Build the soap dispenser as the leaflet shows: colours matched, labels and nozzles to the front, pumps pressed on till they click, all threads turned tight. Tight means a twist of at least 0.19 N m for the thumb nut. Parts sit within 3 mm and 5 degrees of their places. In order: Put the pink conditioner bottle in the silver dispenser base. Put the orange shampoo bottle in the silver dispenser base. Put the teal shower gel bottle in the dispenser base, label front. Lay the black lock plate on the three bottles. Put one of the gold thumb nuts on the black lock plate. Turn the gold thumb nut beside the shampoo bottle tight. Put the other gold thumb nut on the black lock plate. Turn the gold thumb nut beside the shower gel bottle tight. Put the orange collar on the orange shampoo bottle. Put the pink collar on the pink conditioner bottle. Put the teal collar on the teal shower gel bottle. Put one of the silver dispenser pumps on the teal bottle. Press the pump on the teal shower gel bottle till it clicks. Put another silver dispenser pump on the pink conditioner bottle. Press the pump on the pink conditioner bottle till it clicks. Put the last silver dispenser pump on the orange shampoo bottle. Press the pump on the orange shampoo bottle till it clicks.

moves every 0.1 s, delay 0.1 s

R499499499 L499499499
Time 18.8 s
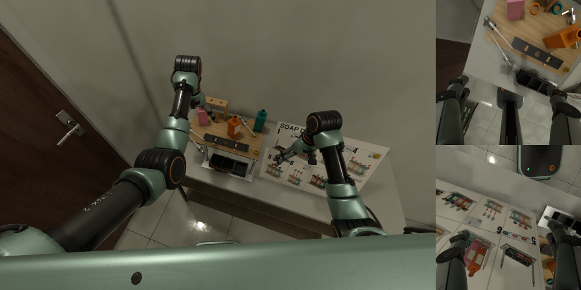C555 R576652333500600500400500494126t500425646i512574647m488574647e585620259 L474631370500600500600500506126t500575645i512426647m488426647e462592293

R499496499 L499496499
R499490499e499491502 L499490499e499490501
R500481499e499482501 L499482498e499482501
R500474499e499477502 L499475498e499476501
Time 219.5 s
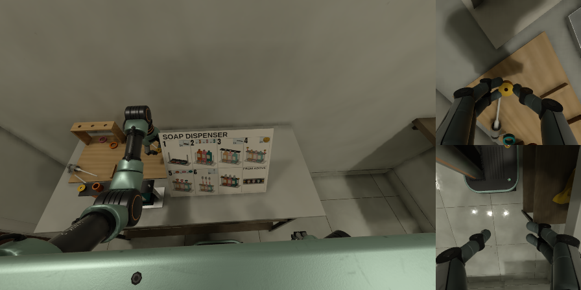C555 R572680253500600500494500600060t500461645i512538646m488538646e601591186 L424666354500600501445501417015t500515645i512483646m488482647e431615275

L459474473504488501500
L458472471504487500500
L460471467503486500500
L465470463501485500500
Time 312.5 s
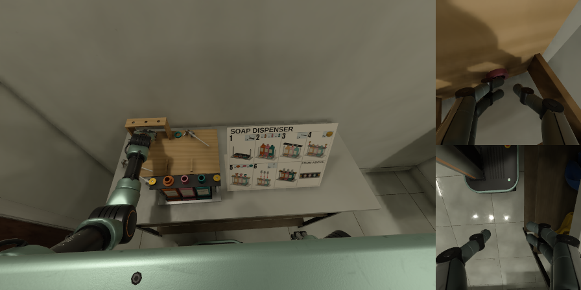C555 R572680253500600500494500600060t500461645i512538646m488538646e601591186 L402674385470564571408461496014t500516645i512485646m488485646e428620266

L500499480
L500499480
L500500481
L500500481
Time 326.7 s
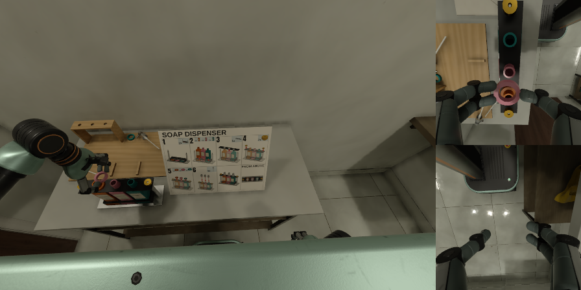C555 R572680254500600500494500600060t500461645i512538646m488538646e601591187 L399632304500600502502502400033t500525629i512475630m488475630e368587232

L494517497
L498505498
L500500499501500500500
hold
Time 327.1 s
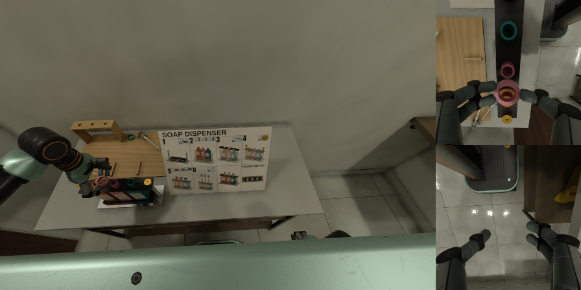C555 R572680254500600500494500600060t500461645i512538646m488538646e601591187 L397638303500600502503502400033t500525629i512475630m488475630e367586229

hold
hold
L503499500502500501500
L506500499504500502500
L510502498507500504500
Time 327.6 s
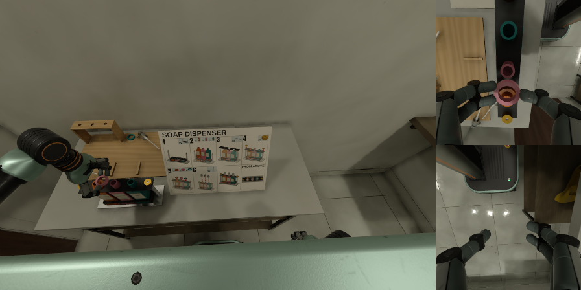C555 R572680254500600500494500600060t500461645i512538646m488538646e601591186 L397638303500600503503503400033t500525629i512475630m488475630e366585229

L512503498511500506500
L515503498513500507500
L515503498512500507500
L511504499508500505500
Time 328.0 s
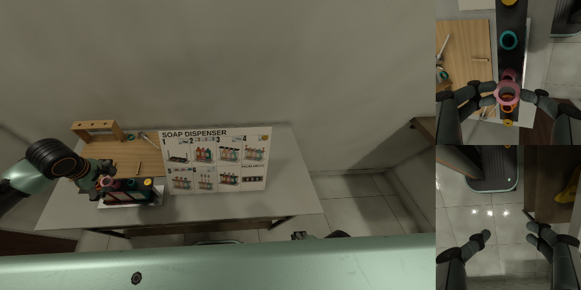C555 R572680254500600500494500600060t500461645i512538646m488538646e601591186 L401639303492598517502517401033t500525629i512475630m488475630e367585225

L505504499504500502500
L501503499
hold
L500500500
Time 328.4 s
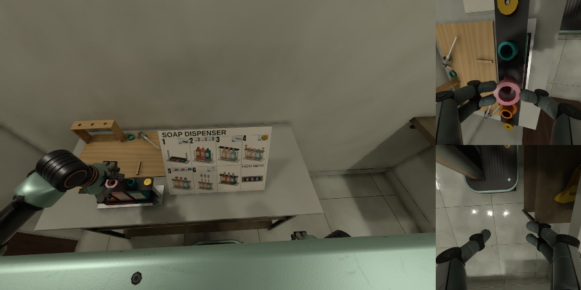C555 R572680254500600500494500600060t500461645i512538646m488538646e601591187 L404641303488596524501524403033t500525629i512475630m488475630e371592221

hold
hold
hold
L500500500
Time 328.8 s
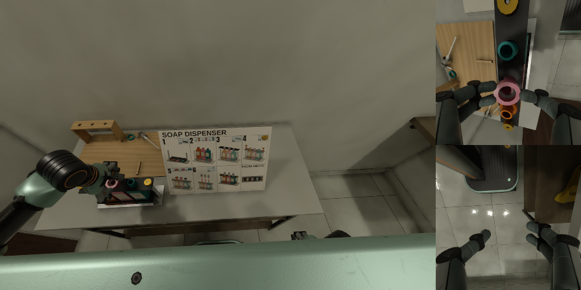C555 R572680254500600500494500600060t500461645i512538646m488538646e601591187 L404641303488596524501524403033t500525629i512475630m488475630e371592221

L500501500501500501500
L501502500
L501502500
L500502500t500496499i500504499m500505498
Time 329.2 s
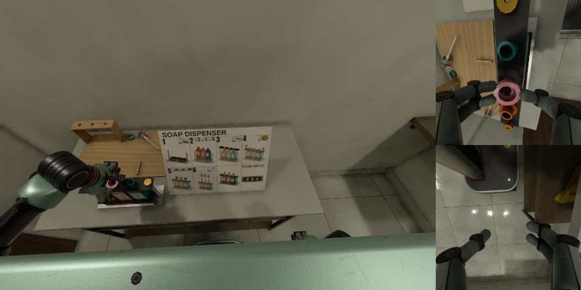C555 R572680254500600500494500600060t500461645i512538646m488538646e601591187 L404642303487596525501525403033t500525629i512475630m488475630e373594220

L499501501
L499500502
hold
L500499502499500499500
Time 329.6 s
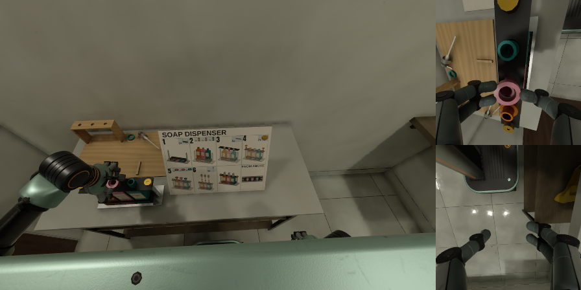C555 R572680254500600500494500600060t500461645i512538646m488538646e601591187 L404642304487596525501525403033t500525629i512476630m488475630e374595220

L500500501496500498500
L499501501493500496500
L499501500492500495500
L500501500492500496500
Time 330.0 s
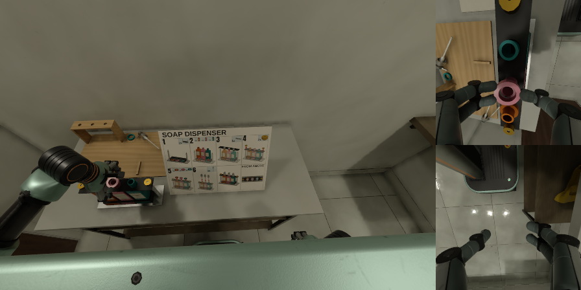C555 R572680254500600500494500600060t500461645i512538646m488538646e601591187 L403643304491598518502518402033t500525629i512476630m488475630e375597222

L500501501492500496500
L500501501492500496500
L500500500493500496500
L501502499494500497500
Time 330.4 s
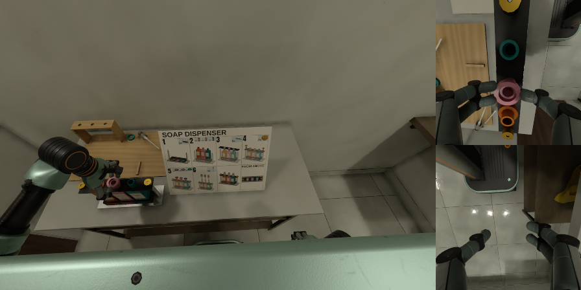C555 R572680254500600500494500600060t500461645i512538646m488538646e601591187 L403643304497600507502507400033t500525629i512476630m488475630e378601227

L501504499
L500504499
L500504499
L500504499
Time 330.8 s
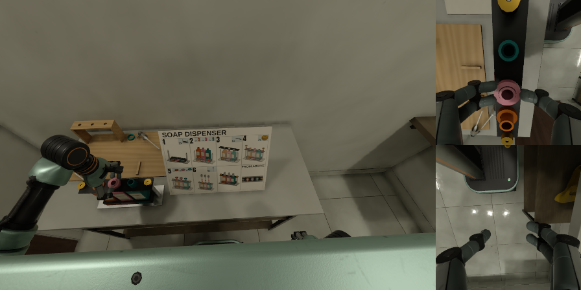C555 R572680254500600500494500600060t500461645i512538646m488538646e601591186 L404645304499600503502503400033t500525629i512476630m488475630e380604229

L500505500
L500505500
L500505500
L501504500
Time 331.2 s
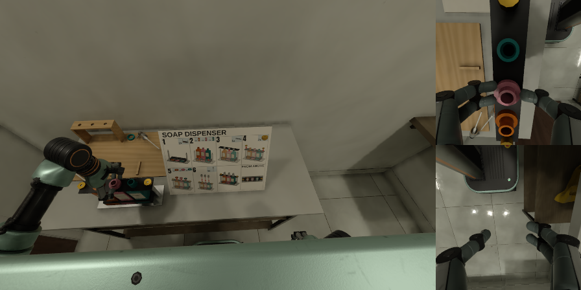C555 R572680254500600500494500600060t500461645i512538646m488538646e601591186 L404647304499600503503503400033t500525629i512476630m488475630e381605228

L501504500
L500503499
hold
L500499500
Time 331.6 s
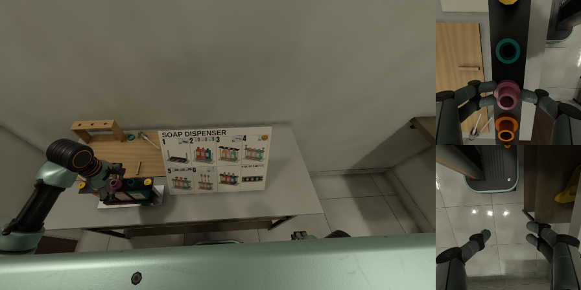C555 R572680254500600500494500600060t500461645i512538646m488538646e601591187 L404649304499600503502503400032t500525629i512476630m488475630e383607228

hold
hold
hold
hold
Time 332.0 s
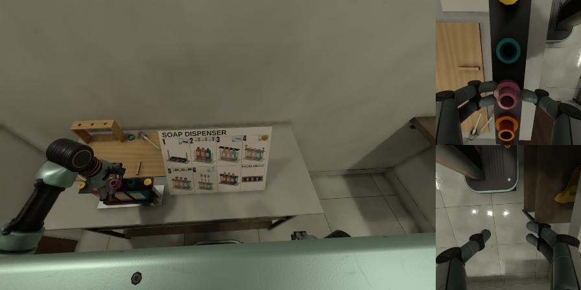C555 R572680254500600500494500600060t500461645i512538646m488538646e601591186 L404649304499600503502503400033t500525629i512476630m488475630e383607228

hold
Lt500498499i500502499m500502499
Lt500500499i500501500m500501500
Lt500502500i500498500m500498500
Lt500503500i500497500m500497500
Lt500504501i500495500m500496500
Lt500503500
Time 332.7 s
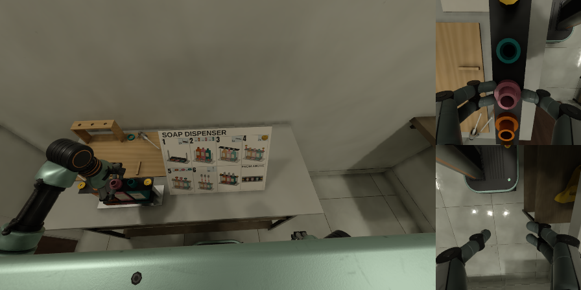C555 R572680254500600500494500600060t500461645i512538646m488538646e601591186 L404649304499600503502503400036t500527629i512474630m488473630e383607228

Lt500502501
Lt500502500i500499500
Lt500501500
hold
L500497499
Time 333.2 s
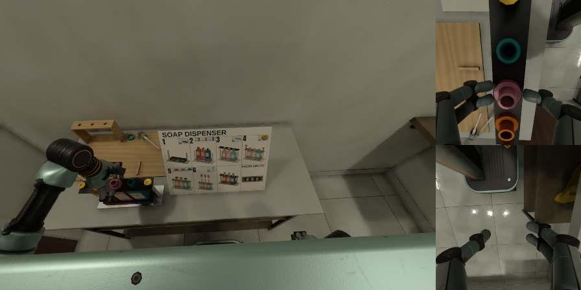C555 R572680254500600500494500600060t500461645i512538646m488538646e601591187 L404649304499600503503503400043t500530629i512471631m488471630e383607228

L500491499
L500483500
L500473500
L500472500
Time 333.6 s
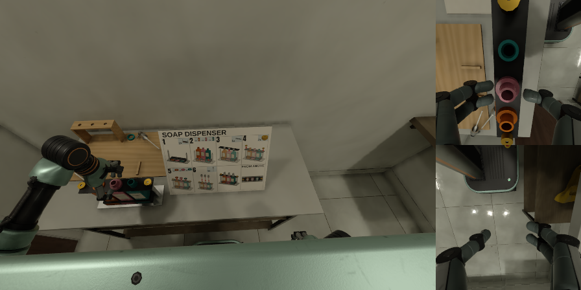C555 R572680254500600500494500600060t500461645i512538646m488538646e601591187 L404644304499600503503503400043t500530629i512471631m488471630e380604229

L500478499t500501501
L501486499
hold
hold
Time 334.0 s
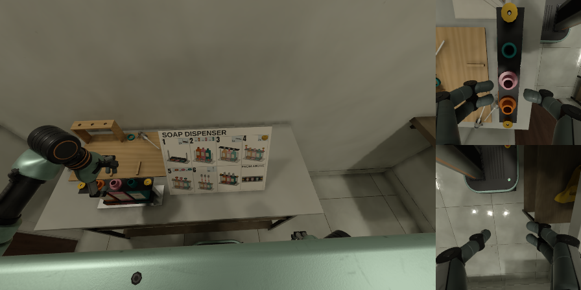C555 R572680254500600500494500600060t500461645i512538646m488538646e601591186 L404636304499600503502503400044t500531630i512471631m488471630e375598231

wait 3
Lt500501502i500498502m500498502
Lt500509509i500488510m500488510
Lt500526516i500473516m500473516
Lt500534514i500467514m500467514
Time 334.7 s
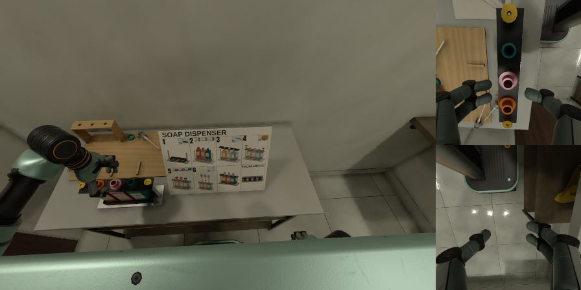C555 R572680254500600500494500600060t500461645i512538646m488538646e601591186 L404636304499600503503503400055t500536635i512464637m488464637e375598231

L500499500t500531507i500472507m500472507
Lt500519501
Lt500511499i500490500m500489500
Lt500505499i500494499
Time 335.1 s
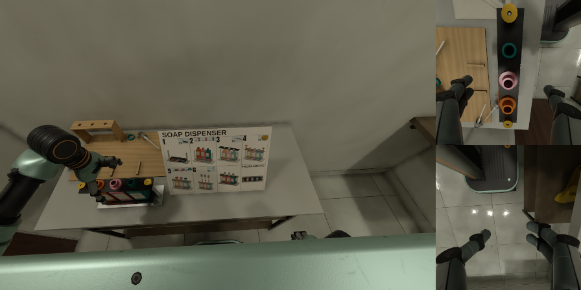C555 R572680254500600500494500600060t500461645i512538646m488538646e601591186 L404636304499600503502503400124t500572646i512431647m488431647e375598232

hold
L499500503501500500500t500491500i500509500m500510500
L498500509503500501500t500488500i500512500m500513500
L495501521506501502500t500489500i500511500
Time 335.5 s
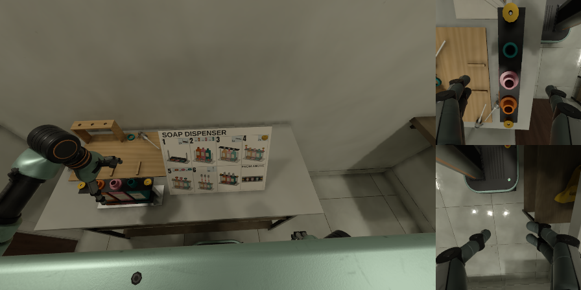C555 R572680254500600500494500600060t500461645i512538646m488538646e601591187 L403636305499600504503504400122t500570646i512431647m488431648e375598232

L492501535509502504500t500492499i500510499m500509499
L489502546512503506500t500493499i500511499m500510499
L488503550513503507500t500494500i500511500m500510500
L487504552515503508500t500493500i500512500m500511500
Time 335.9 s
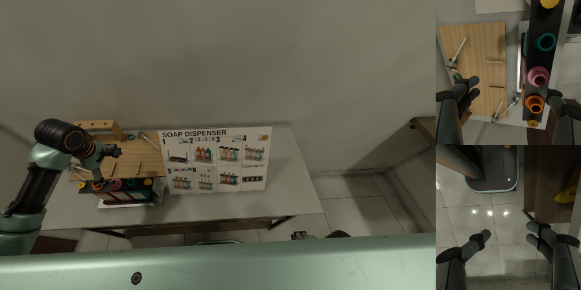C555 R572680254500600500494500600060t500461645i512538646m488538646e601591187 L400637320494598517499517401098t500560645i512446646m488445647e383607237

L486506554515503508500t500492500i500513500m500512500
L486509552515503508500t500492500i500512500m500511500
L487514551514503507500t500492500i500512500m500512500
L488519549514503507500t500492500i500512500m500512500
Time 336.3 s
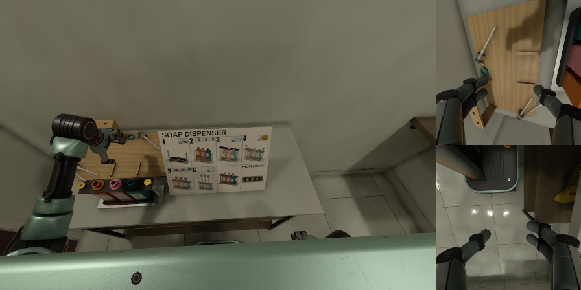C555 R572680254500600500494500600060t500461645i512538646m488538646e601591186 L394640342485592536492535407075t500551645i512459647m488457647e395614246

L488525548514503507500t500492500i500512500m500512500
L488530545513502508500t500491500i500512500m500512500
L489533542512502507500t500490500i500512500m500512500
L490533540512502506500t500488500i500512500m500512500
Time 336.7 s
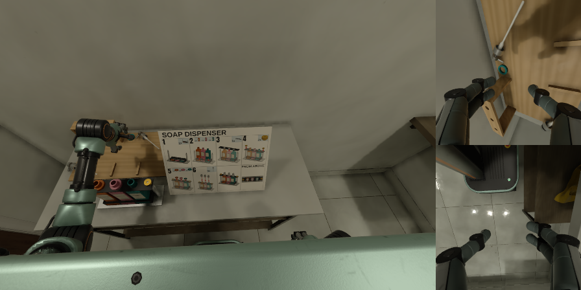C555 R572680254500600500494500600060t500461645i512538646m488538646e601591186 L388651362478583551485549414052t500541646i512473647m488471647e405618253

L490533538511502506500t500488500i500507500m500512500
L490532534509501505500t500488500i500505500m500506500
L491527528506501503500t500488500i500504500m500505500
L492520520t500488500
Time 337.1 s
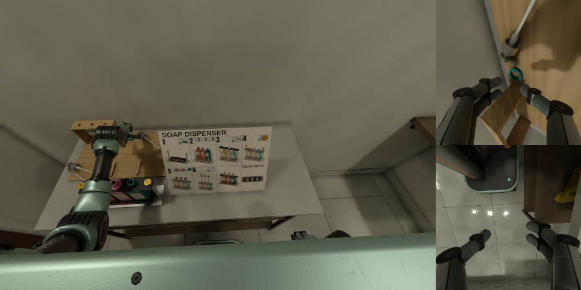C555 R572680254500600500494500600060t500461645i512538646m488538646e601591186 L384664377474574562480558421027t500527646i512482647m488483647e412618261

L494513512t500498499i500504499m500504499
L497507505t500497500i500501500m500501500
L499502501t500498499i500502499m500502499
Lt500493499i500503499m500504499
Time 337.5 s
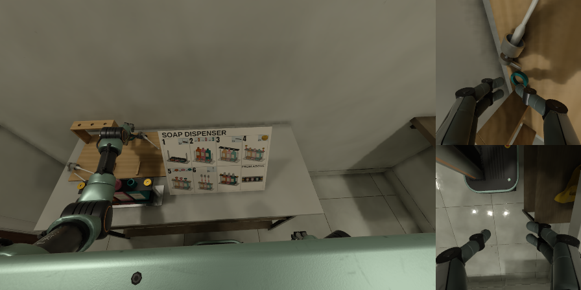C555 R572680253500600500494500600060t500461645i512538646m488538646e601591186 L382670382474573563479559422018t500520645i512485646m488485647e414616268

Lt500499500i500501500m500501500
Lt500498500i500502500m500502500
Lt500500501i500498501m500498501
hold
Lm500498500
hold
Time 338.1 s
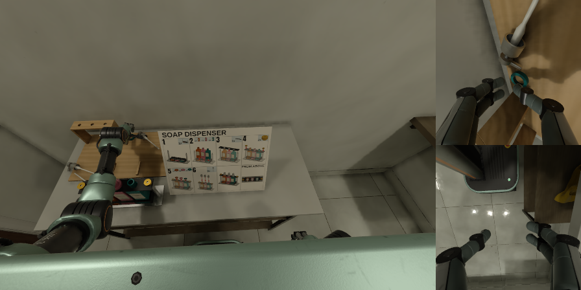C555 R572680254500600500494500600060t500461645i512538646m488538646e601591186 L382670382474573563479559422013t500516646i512486647m488486647e414616268

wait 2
L499501501
L498502502
L498503502
L498503502
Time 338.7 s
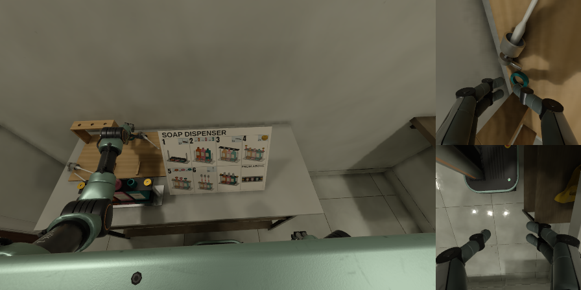C555 R572680254500600500494500600060t500461645i512538646m488538646e601591186 L382671383474573563479559422013t500516646i512485647m488485646e414615269

L499503502
L499502502
L498503502
L498503502
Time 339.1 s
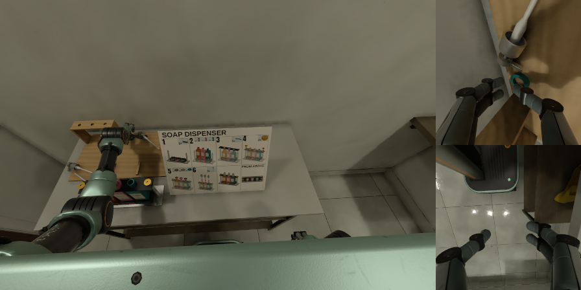C555 R572680254500600500494500600060t500461645i512538646m488538646e601591186 L381672384474573563479559422013t500516646i512485647m488485646e414614271

L498503502
L499502503
L498503502
L498503502
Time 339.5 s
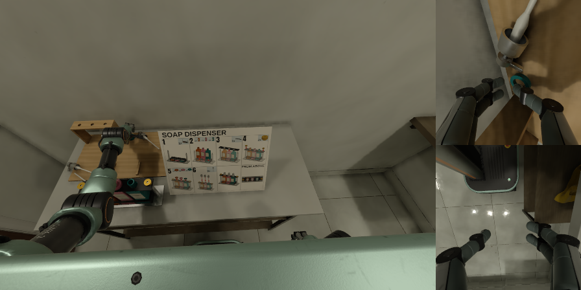C555 R572680253500600500494500600060t500461645i512538646m488538646e601591186 L381674385474573563479559422013t500516646i512485647m488485646e414613273

L499503501
L500504500
L500505499
L500505499
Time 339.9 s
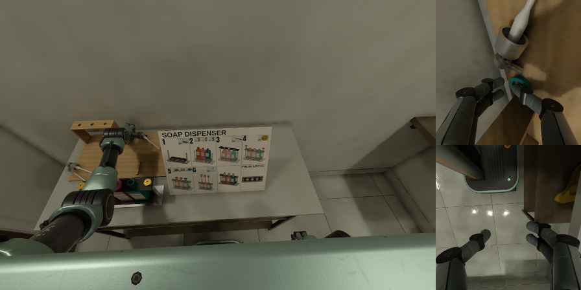C555 R572680253500600500494500600060t500461645i512538646m488538646e601591186 L380676386474573563479559422012t500515645i512485647m488485646e414612274

L500498499
Lt500503501
Lt500503501
Lt500501500
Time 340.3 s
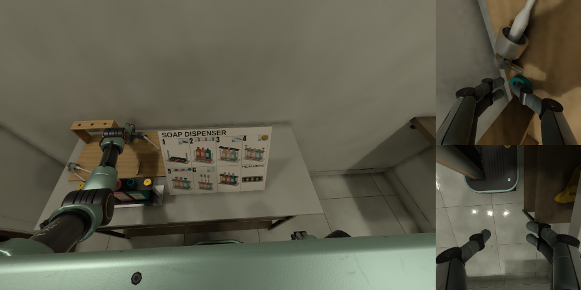C555 R572680254500600500494500600060t500461645i512538646m488538646e601591186 L380676386474573563479559422013t500516646i512485647m488485646e414612275

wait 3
L500498499
hold
L500499498
L499499495
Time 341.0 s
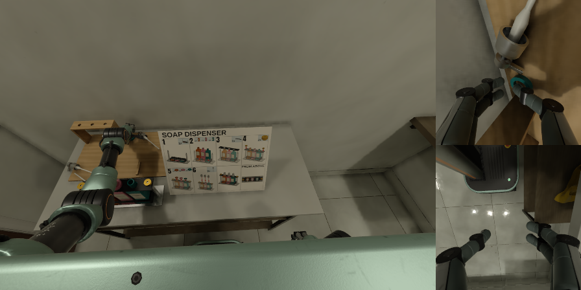C555 R572680253500600500494500600060t500461645i512538646m488538646e601591186 L380675386474573563479559422014t500516645i512485647m488485646e414612274

L498499491
L497499486
L496499482
L496499479
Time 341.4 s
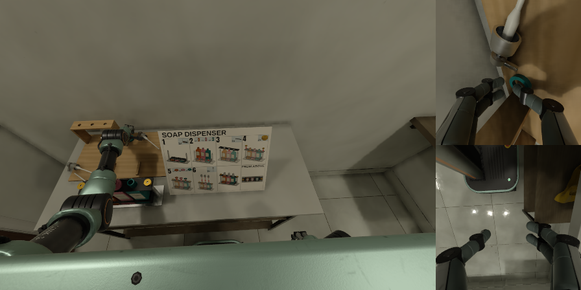C555 R572680253500600500494500600060t500461645i512538646m488538646e601591186 L379675383474573563479559422013t500516645i512485647m488485646e413614271

L496499479
L496499480
L496499481
L495500481
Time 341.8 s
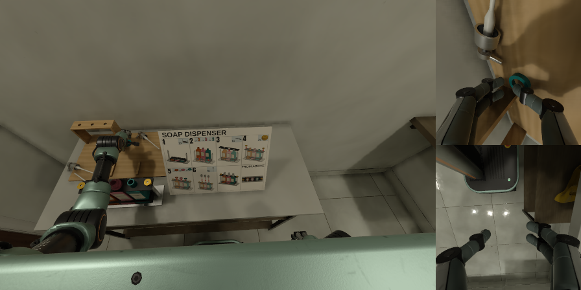C555 R572680254500600500494500600060t500461645i512538646m488538646e601591186 L378675375474573563479559422013t500516645i512485647m488485646e410618262

L495500480
L496500480
L496499480
L496499484
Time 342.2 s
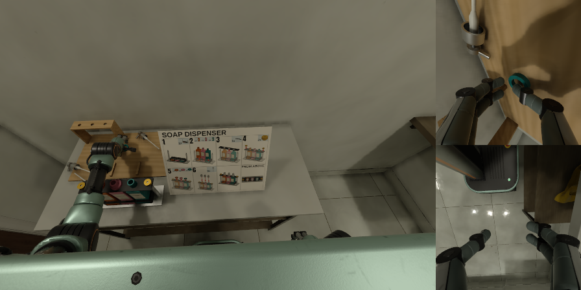C555 R572680254500600500494500600060t500461645i512538646m488538646e601591186 L376675367474573563479559422013t500515645i512485647m488485646e407619253

L497500488
hold
L500499498
L501493499
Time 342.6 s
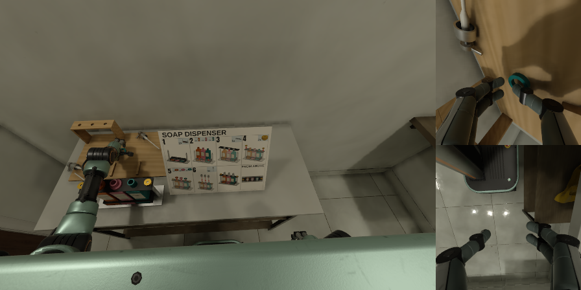C555 R572680254500600500494500600060t500461645i512538646m488538646e601591187 L375675362474573563479559422013t500515645i512485647m488485646e405620248

L500487499
L500480500
L500478499
L500484499
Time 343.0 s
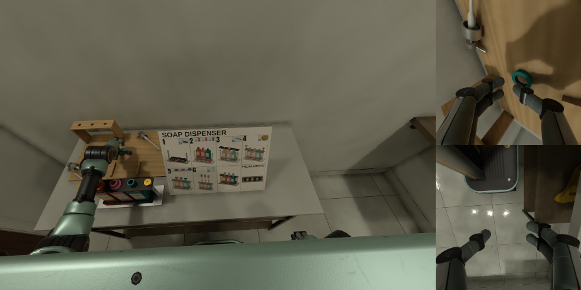C555 R572680254500600500494500600060t500461645i512538646m488538646e601591186 L375671362474573563479559422013t500516645i512485647m488485646e404619247

hold
hold
hold
hold
L500489500
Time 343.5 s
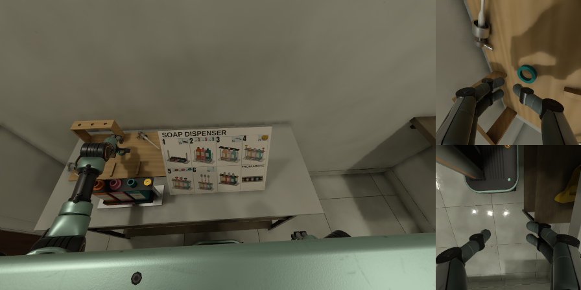C555 R572680254500600500494500600060t500461645i512538646m488538646e601591186 L375667362474573563479559422013t500516645i512485647m488485646e402619247

L500481500
L500484499
hold
hold
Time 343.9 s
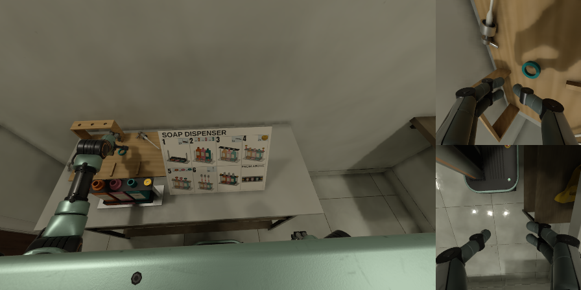C555 R572680254500600500494500600060t500461645i512538646m488538646e601591186 L375663362474573563479559422013t500516645i512485647m488485646e401618247

L500499500
Li500499500m500499500
Lt500509503i500491503m500491503
Lt500524506i500473505m500475505
Lt500544504i500461504m500454503
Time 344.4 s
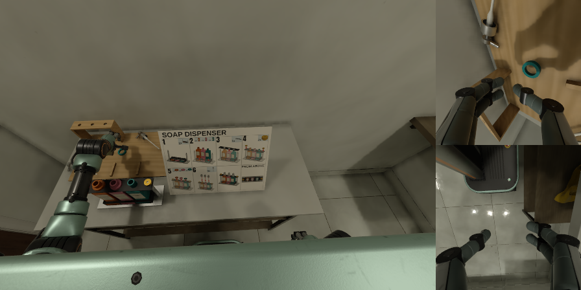C555 R572680254500600500494500600060t500461645i512538646m488538646e601591186 L375662362474573563479559422017t500517646i512484647m488484647e401618246

Lt500546499i500460500m500452498
Lt500536495i500465495m500468497
Lt500520495i500476495m500481496
Lt500507497m500491497
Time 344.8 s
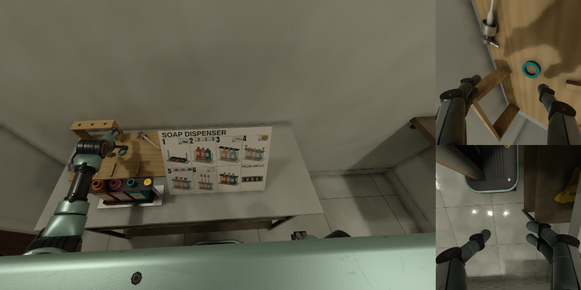C555 R572680254500600500494500600060t500461645i512538646m488538646e601591186 L375662362474573563479559422111t500566649i512440650m488435649e401618247

Lt500504498
L501498499500499500500t500498499i500503499m500502499
L506495500499496497500t500490499i500511499m500511499
L513491501497492493500t500487500m500511500
